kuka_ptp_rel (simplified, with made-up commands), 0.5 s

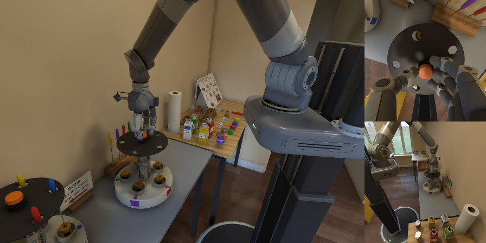R joints -36 43 -49 114 33 53 40, 549 -33 290, 0 1 -100, -9 -100 -1, 29, tips 0 -26 176, 30 18 176, 0 26 178, -30 17 176. Torso joints 933. Base. Camera 369 643 677, 3 -90 -44, -100 -6 5

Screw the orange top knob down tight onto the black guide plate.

PTP_REL {A1 -8.89, A2 10.56, A3 -13.86, A4 -0.10, A5 10.29, A6 12.29, A7 49.27}
GRIP(13.7)
SET_thumb({thumb_x 0.0, thumb_y -4.6, thumb_z 1.9})
SET_index({index_x 0.0, index_y 2.1, index_z 1.3})
SET_middle({middle_x 0.0, middle_y 2.2, middle_z 1.2})
SET_ring({ring_x 0.0, ring_y 2.2, ring_z 1.2})
SET_torso({t1 0.8})
